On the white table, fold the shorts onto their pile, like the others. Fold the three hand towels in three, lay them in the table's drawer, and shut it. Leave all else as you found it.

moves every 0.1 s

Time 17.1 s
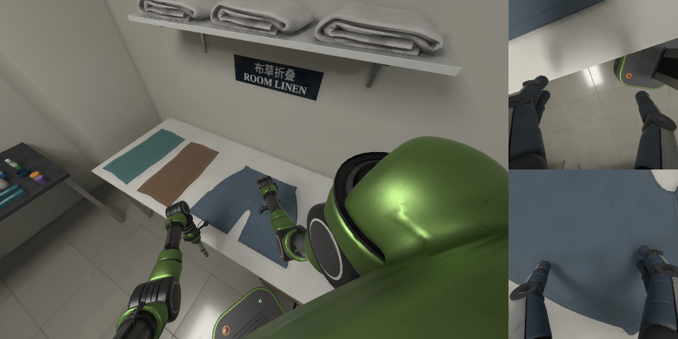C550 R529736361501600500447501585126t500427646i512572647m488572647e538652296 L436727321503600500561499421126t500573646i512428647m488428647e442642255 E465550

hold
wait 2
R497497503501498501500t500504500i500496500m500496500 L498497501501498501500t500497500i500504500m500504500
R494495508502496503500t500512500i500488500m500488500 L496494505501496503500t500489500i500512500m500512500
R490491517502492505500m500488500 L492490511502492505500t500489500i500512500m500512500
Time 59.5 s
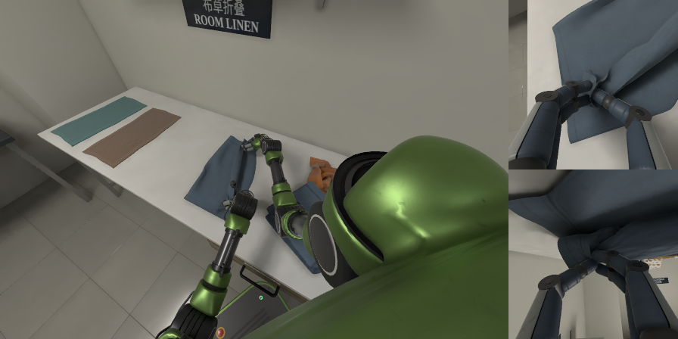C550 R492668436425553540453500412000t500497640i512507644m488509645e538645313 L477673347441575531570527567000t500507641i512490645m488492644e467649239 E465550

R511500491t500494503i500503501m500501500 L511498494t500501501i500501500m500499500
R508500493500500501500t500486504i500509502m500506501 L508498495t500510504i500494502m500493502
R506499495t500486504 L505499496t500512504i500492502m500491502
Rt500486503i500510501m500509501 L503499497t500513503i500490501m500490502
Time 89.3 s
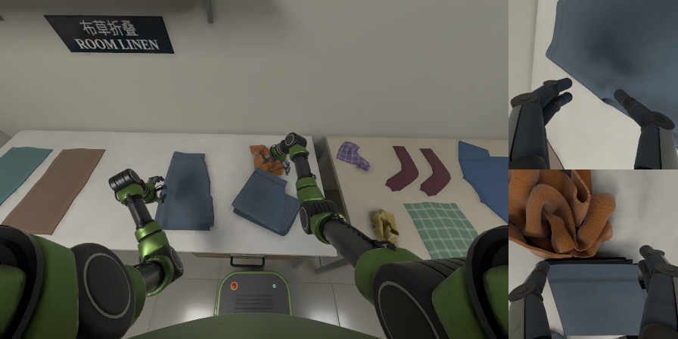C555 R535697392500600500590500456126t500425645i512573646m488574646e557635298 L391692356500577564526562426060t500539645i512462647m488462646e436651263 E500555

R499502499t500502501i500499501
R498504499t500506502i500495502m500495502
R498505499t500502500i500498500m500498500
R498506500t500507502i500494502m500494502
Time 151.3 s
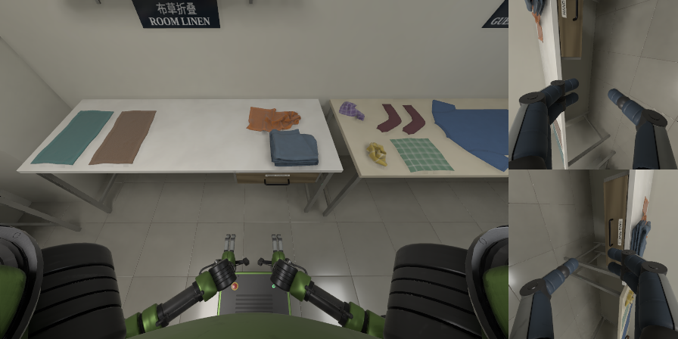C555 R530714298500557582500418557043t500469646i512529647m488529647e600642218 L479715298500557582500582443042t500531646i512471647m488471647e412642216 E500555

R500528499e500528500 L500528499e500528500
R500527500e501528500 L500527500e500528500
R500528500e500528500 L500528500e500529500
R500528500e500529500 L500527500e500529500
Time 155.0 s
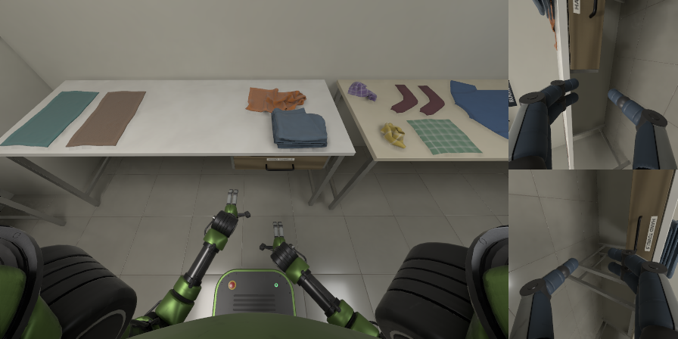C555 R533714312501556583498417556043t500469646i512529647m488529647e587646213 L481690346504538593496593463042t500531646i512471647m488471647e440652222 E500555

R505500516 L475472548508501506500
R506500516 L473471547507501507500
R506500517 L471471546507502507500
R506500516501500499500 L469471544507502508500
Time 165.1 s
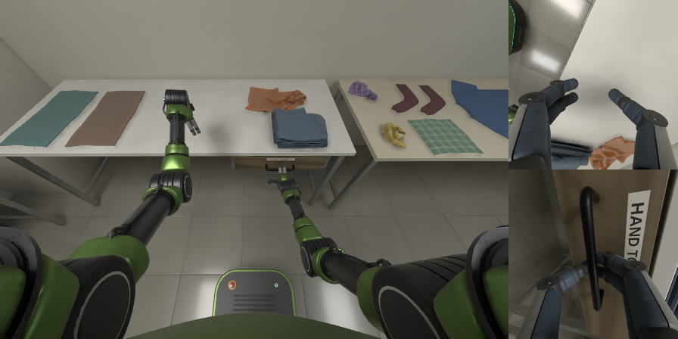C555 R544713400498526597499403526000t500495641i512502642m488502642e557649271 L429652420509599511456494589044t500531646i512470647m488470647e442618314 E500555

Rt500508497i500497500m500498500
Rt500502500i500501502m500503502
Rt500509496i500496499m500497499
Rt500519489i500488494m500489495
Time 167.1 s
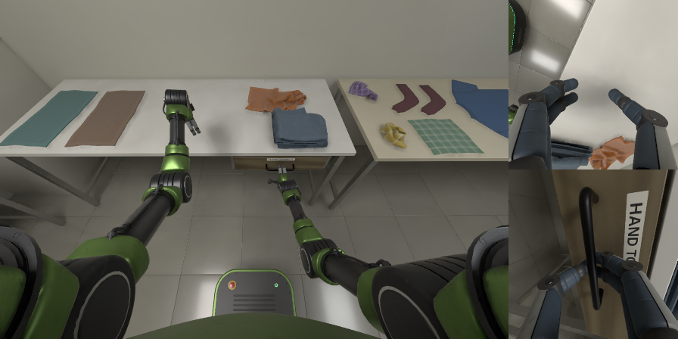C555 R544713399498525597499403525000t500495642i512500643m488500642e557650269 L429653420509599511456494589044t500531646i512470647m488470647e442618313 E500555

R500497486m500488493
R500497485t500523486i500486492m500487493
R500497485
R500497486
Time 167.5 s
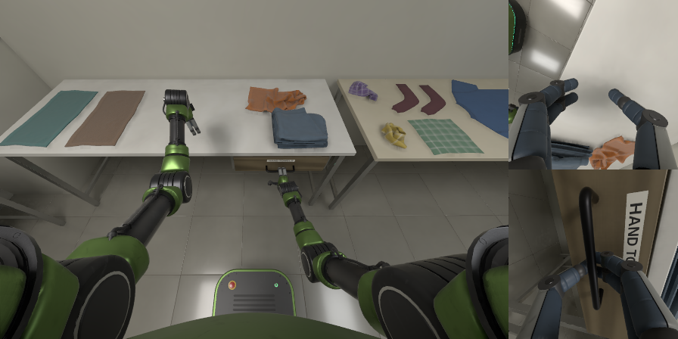C555 R544713397498525597499403525000t500495643i512500643m488500642e557650267 L429652420509599511456494589044t500531646i512470647m488470647e442619313 E500555

R500497485t500524485
R500497485
R500497485
R500497486
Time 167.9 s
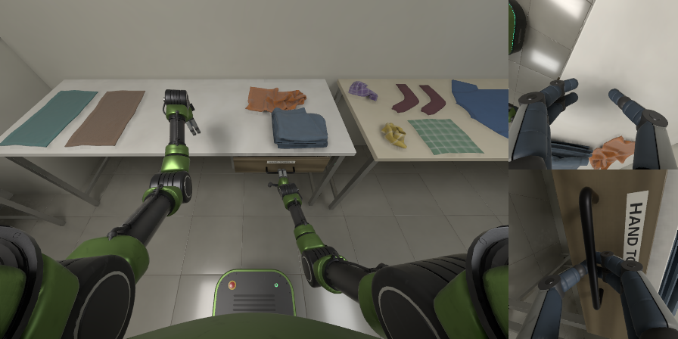C555 R544713394498525597499403525000t500495643i512500643m488500643e557651264 L429653420509599511456494589044t500531646i512470647m488470647e442618313 E500555

R500497486
R500497486
R500497485
R500497485
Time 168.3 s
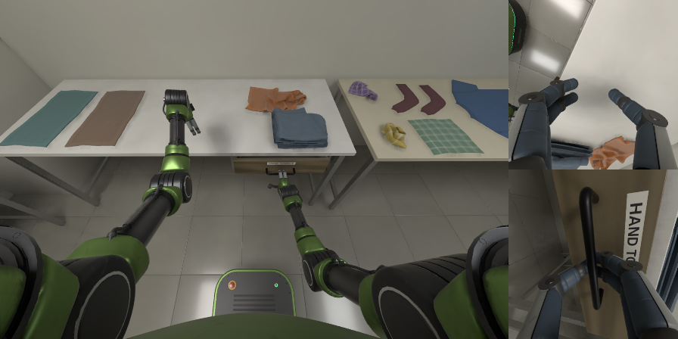C555 R544713392498525597499403525000t500495643i512500643m488500643e558652262 L429653420509599511456494589044t500531646i512470647m488470647e442618313 E500555

R500497485
R500497485
R500497485
R500496486
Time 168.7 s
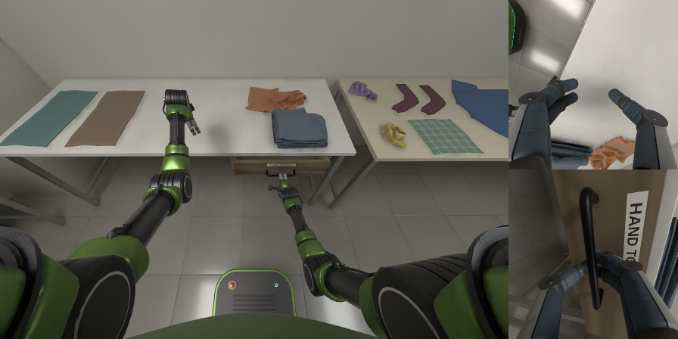C555 R544713389498525597499403525000t500495643i512500643m488500643e558652259 L429653420509599511456494589044t500531646i512470647m488470647e442618314 E500555

R500497486
R501497485
R501497485
R500496485
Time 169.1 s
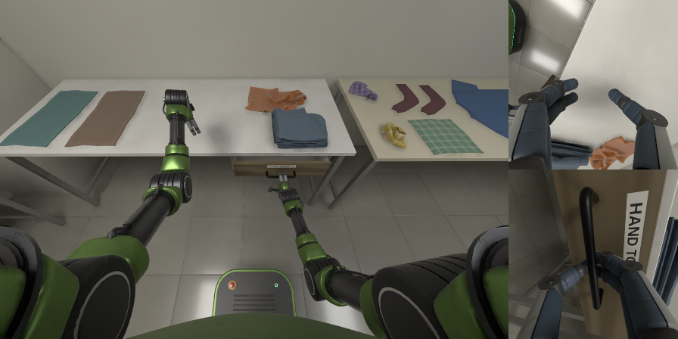C555 R544713387498525597499403525000t500495643i512500643m488500643e558653256 L429653420509599511456494589044t500531646i512470647m488470647e442618314 E500555

R500497486
R500497486
R501497485
R501496485
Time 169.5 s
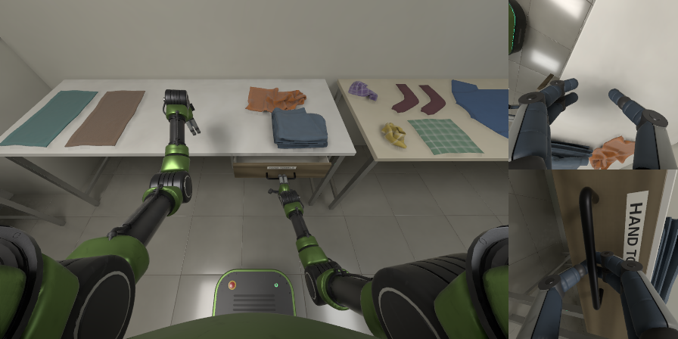C555 R544713384498525597499403525000t500495643i512500643m488500643e559653254 L429653420509599511456494589044t500531646i512470647m488470647e442618314 E500555

R501497485
R500497485
R500497486
R500497486
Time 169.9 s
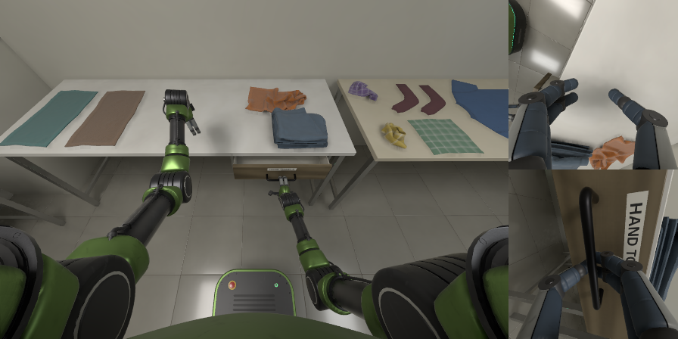C555 R544713382498525597499403525000t500495643i512500643m488500643e559654251 L429653420509599511456494589044t500531646i512470647m488470647e442618314 E500555

R501496486
R501496485
R501497485
R500497485
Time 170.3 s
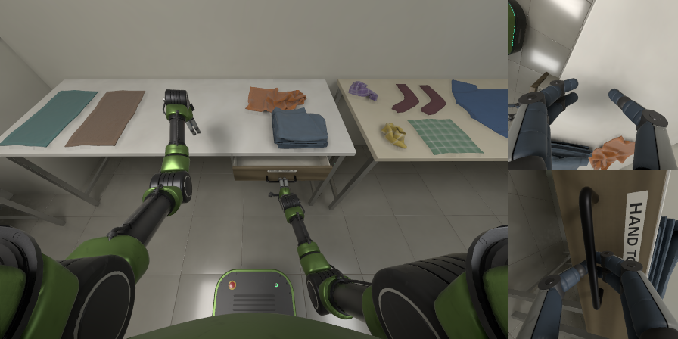C555 R544713379498525597499403525000t500495643i512500643m488500643e560654249 L429653420509599511456494589044t500531646i512470647m488470647e442618314 E500555

R500497485
R500497485
R501497486
R501497486
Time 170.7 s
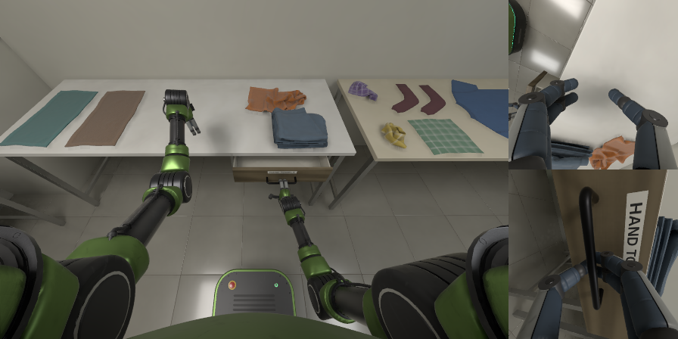C555 R544713377498525597499403525000t500495643i512500643m488500643e560654246 L429653420509599511456494589044t500531646i512470647m488470647e442618314 E500555

R501497486
R500497485
R500497485
R501497485
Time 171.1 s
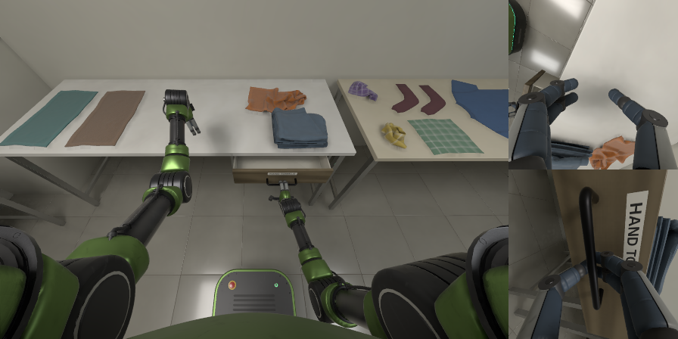C555 R544713375498525597499403525000t500495643i512500643m488500643e560654244 L429653420509599511456494589044t500531646i512470647m488470647e442618314 E500555

R501497485
R501497485
R500497485
R501496486
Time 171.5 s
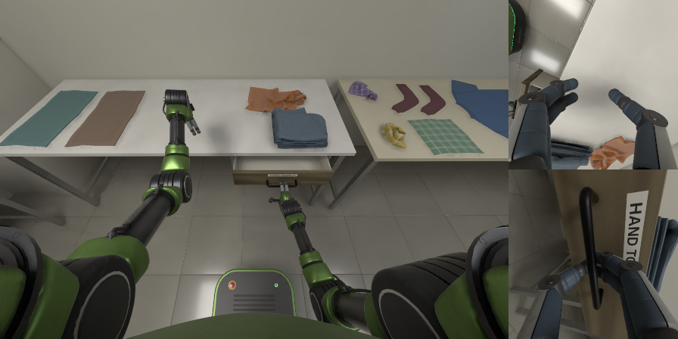C555 R544713372498525597499403525000t500495643i512500643m488500643e561654242 L429653420509599511456494589044t500531646i512470647m488470647e442618314 E500555

R501497486
R501497485
R501497485
R501496485
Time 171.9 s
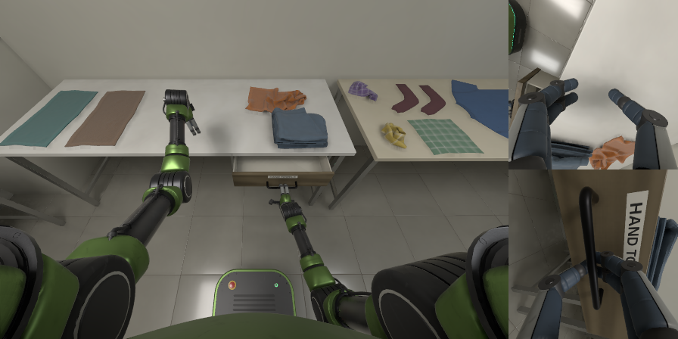C555 R544713370498525597499403525000t500495643i512500643m488500643e561654239 L429653420509599511456494589044t500531646i512470647m488470647e442618314 E500555

R501496485
R501497486
R501497486
R501497486
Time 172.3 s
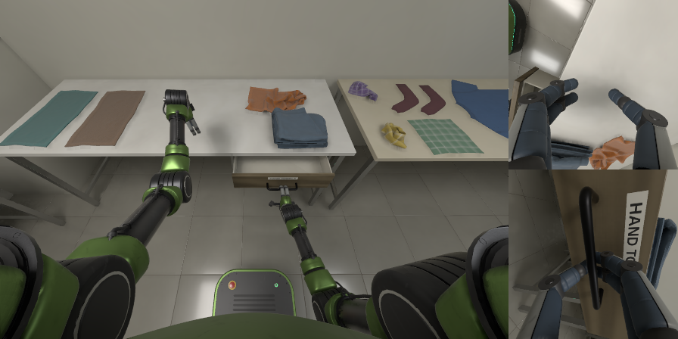C555 R544713367498525597499403525000t500495643i512500643m488500643e562654237 L429653420509599511456494589044t500531646i512470647m488470647e442618314 E500555

R501497485
R501497485
R501497485
R501497485
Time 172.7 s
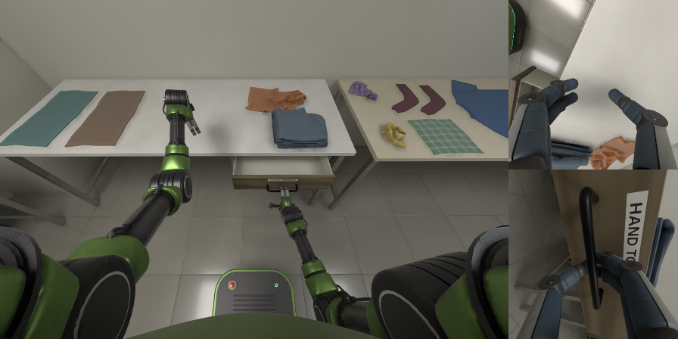C555 R544713365498525597499403525000t500495643i512500643m488500643e562654235 L429653420509599511456494589044t500531646i512470647m488470647e442618314 E500555

R501496485
R501497485
R500497485
R500497486
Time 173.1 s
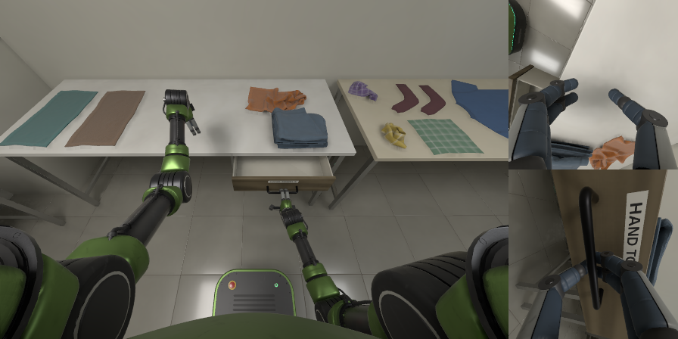C555 R544713362498525597499403525000t500495643i512500643m488500643e563654232 L429653420509599511456494589044t500531646i512470647m488470647e442618314 E500555

R501497485
R501497485
R501497485
R501497485
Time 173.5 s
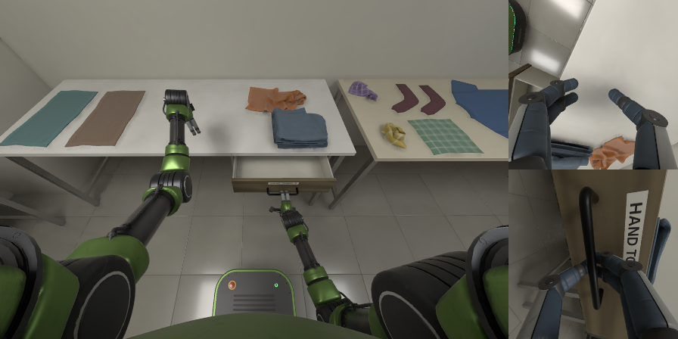C555 R544713360498525597499403525000t500495643i512500643m488500643e563654230 L429653420509599511456494589044t500531646i512470647m488470647e442618314 E500555

R501497486
R501497485
R501497485
R501497485
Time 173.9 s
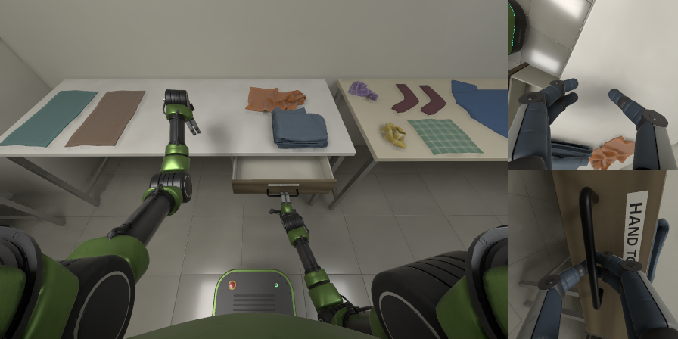C555 R544713357498525597499403525000t500495643i512500643m488500643e564653228 L429653420509599511456494589044t500531646i512470647m488470647e442618314 E500555

R501497485
R501497485
R501497485
R501497485
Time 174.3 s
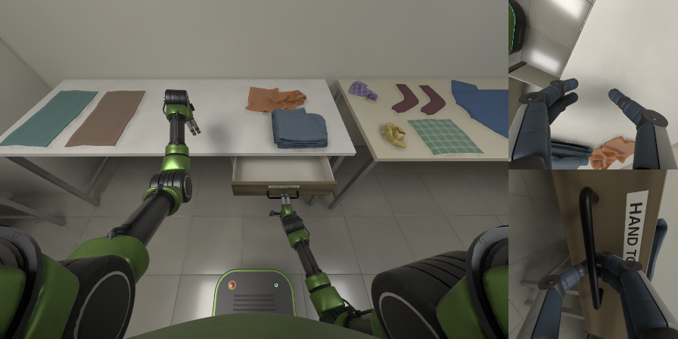C555 R544713355498525597499403525000t500495643i512500643m488500643e565653226 L429653420509599511456494589044t500531646i512470647m488470647e442618314 E500555

R500497486
R500497486
R501497485
R501497485500500500500
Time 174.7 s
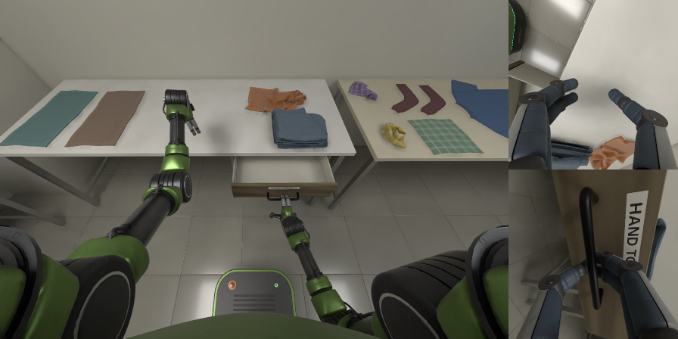C555 R544713352498525597499403525000t500495643i512500643m488500643e565653224 L429653420509599511456494589044t500531646i512470647m488470647e442618314 E500555

R501497485
R501497485
R501497485
R501497485
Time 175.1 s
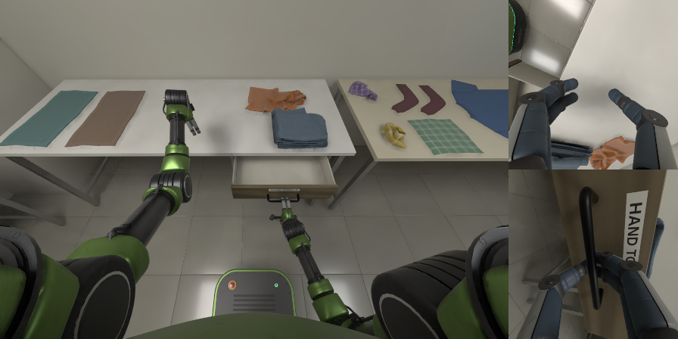C555 R544713350498525597499403525000t500495643i512500643m488500643e566652221 L429653420509599511456494589044t500531646i512470647m488470647e442618314 E500555

R501497485
R501497485
R501497485
R501497485
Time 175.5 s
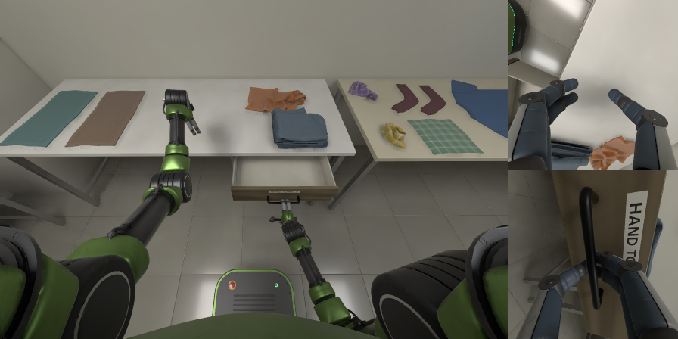C555 R544713347498525597499403525000t500495643i512500643m488500643e567652219 L429653420509599511456494589044t500531646i512470647m488470647e442618314 E500555

R501497485
R501497485
R501497485
R501497485
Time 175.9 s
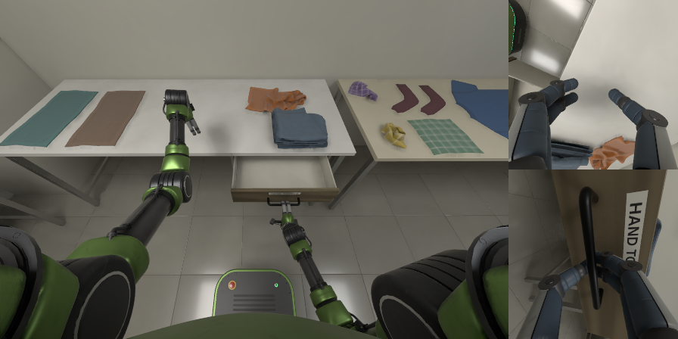C555 R544713345498525597499403525000t500495643i512500643m488500643e568651217 L429653420509599511456494589044t500531646i512470647m488470647e442618314 E500555

R501497485
R501497485
R501497485
R501497485
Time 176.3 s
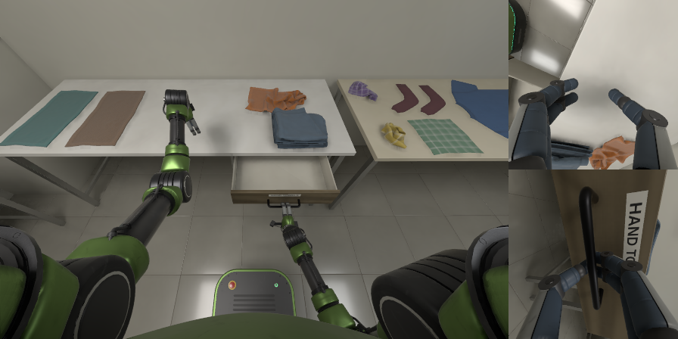C555 R544713342498525597499403525000t500495643i512500643m488500643e569650215 L429653420509599511456494589044t500531646i512470647m488470647e442618314 E500555

R500497485
R500497486
R501497485500500500500
R501497485
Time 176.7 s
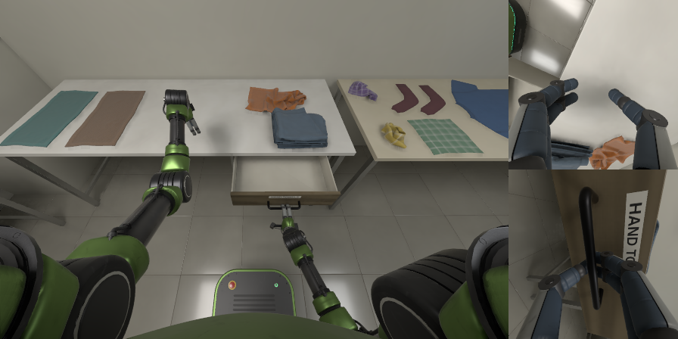C555 R544713340498525597500403525000t500495643i512500643m488500643e570650214 L429653420509599511456494589044t500531646i512470647m488470647e442618314 E500555

R501497485
R501498485
R501498485
R501498485
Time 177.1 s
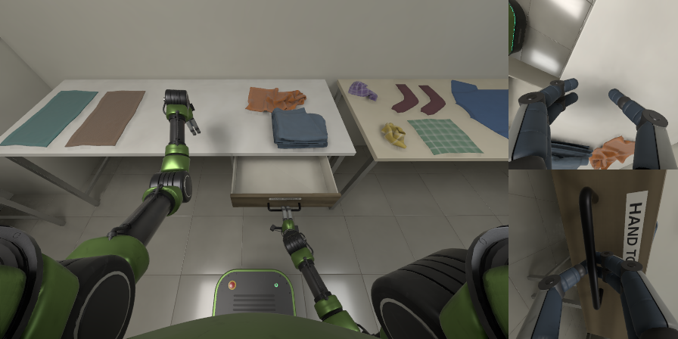C555 R544713338498524597499403524000t500495643i512500643m488500643e571649212 L429653420509599511456494589044t500531646i512470647m488470647e442618314 E500555

R501497485
R501497485i500485492
R501498485
R500498485
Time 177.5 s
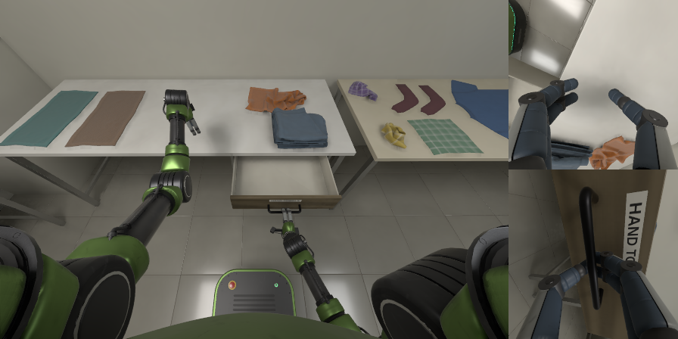C555 R544713335498524597500403524000t500495643i512499643m488500643e572648210 L429653420509599511456494589044t500531646i512470647m488470647e442618314 E500555

R500498485m500486492
R501498485i500485491
R501498485
R501498485
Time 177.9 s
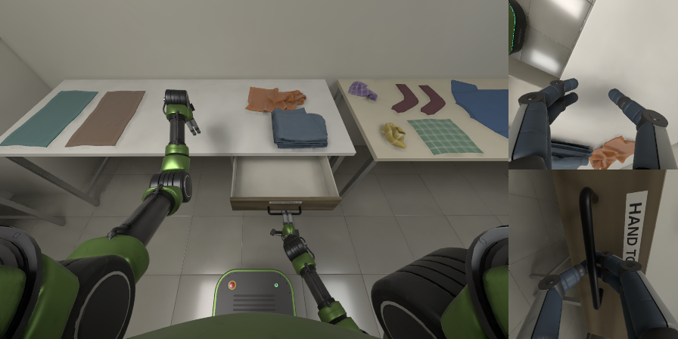C555 R544713333498524597500403524000t500495643i512499643m488500643e573648208 L429653420509599511456494589044t500531646i512470647m488470647e442618314 E500555

R501498485
R501498485
R501498485
R501498484
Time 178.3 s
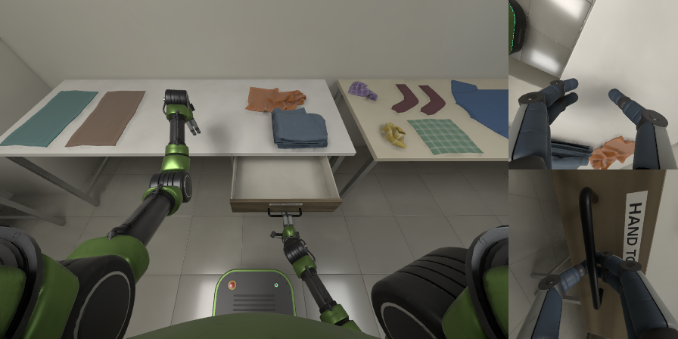C555 R544713330498524597500403524000t500495643i512499643m488500643e575647207 L429653420509599511456494589044t500531646i512470647m488470647e442618314 E500555

R501498484
R501498484
R501498485
R500498485
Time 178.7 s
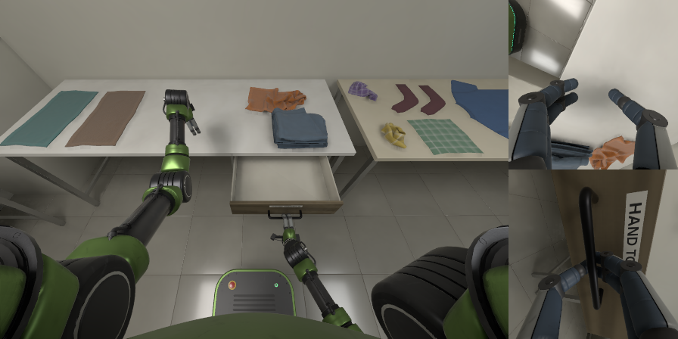C555 R544713328498524597500403524000t500495643i512499643m488500643e576646205 L429653420509599511456494589044t500531646i512470647m488470647e442618314 E500555

R500498485
R501498485
R501498485
R501498485
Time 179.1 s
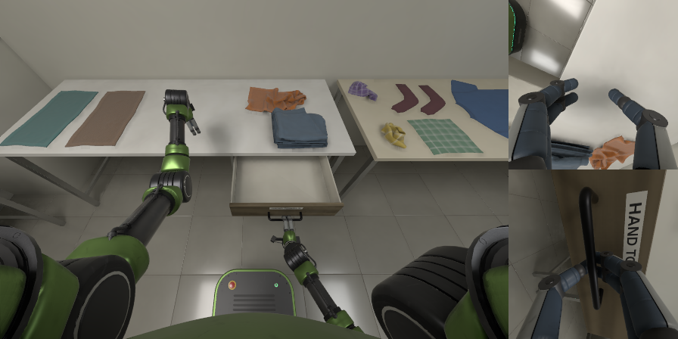C555 R544713325498524597500403524000t500495643i512499643m488500643e578645204 L429653420509599511456494589044t500531646i512470647m488470647e442618314 E500555

R501498485
R501498485
R501498485
R501498485
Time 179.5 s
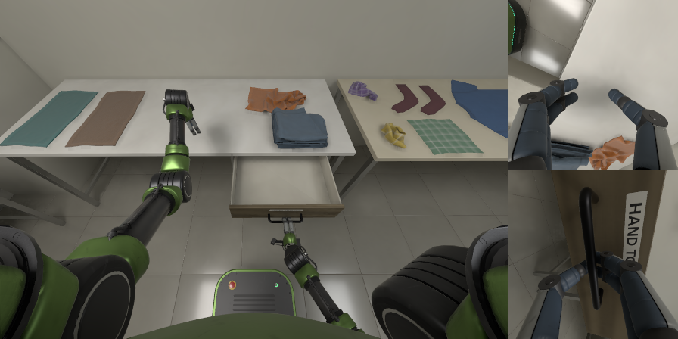C555 R544713323498524597500403524000t500495643i512499643m488500643e580644203 L429653420508599511456494589044t500531646i512470647m488470647e442618314 E500555

R501498484
R501498484
R501498485
R501498487
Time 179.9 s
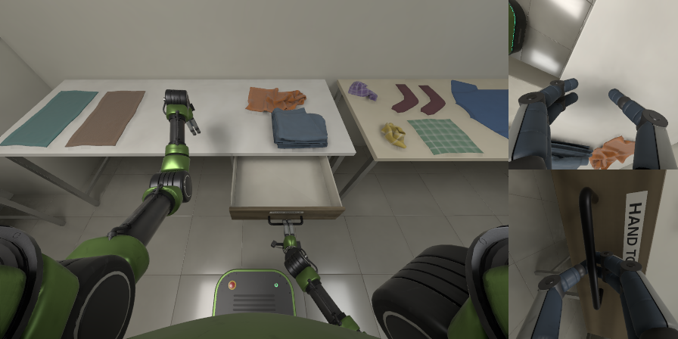C555 R544713320498524597500403524000t500495643i512499643m488500643e582643202 L429652420509599511456494589044t500531646i512470647m488470647e442618314 E500555

R501498489
hold
hold
hold
hold
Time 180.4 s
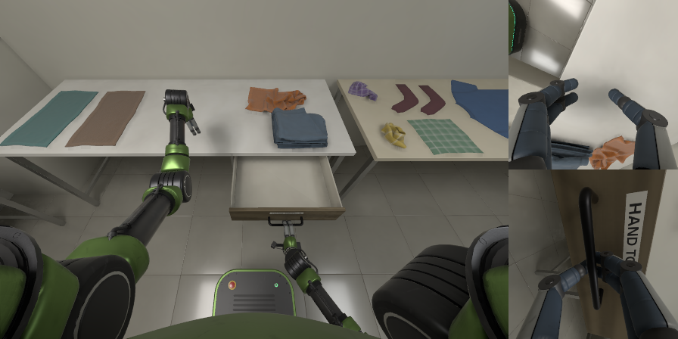C555 R544713319498524597500403524000t500495643i512499643m488500643e583643202 L429653420508599511456494589044t500531646i512470647m488470647e442618314 E500555

B499500500
B497500500
B493500500
B490500500
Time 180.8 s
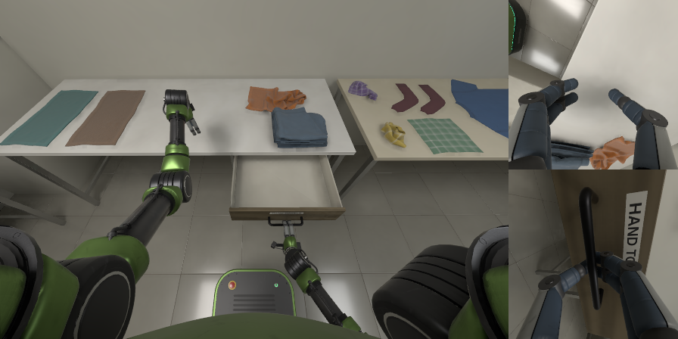C555 R544713319498524597500403524000t500495643i512499643m488500643e583643202 L429653420508599511456494589044t500531646i512470647m488470647e442618314 E500555

L500497497 B488500500
B487500500
B486500500
B485500500
